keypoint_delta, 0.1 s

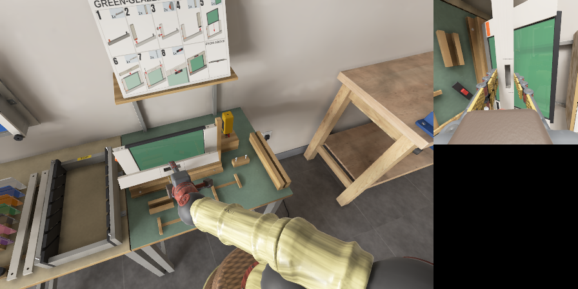R -160 679 413, -37 56 74, -14 -83 55, 40. Base. Head -19 52. Camera 868, 0 78 62, 100 0 0

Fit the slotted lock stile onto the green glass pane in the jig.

R495488494500467530507475508 B500500500
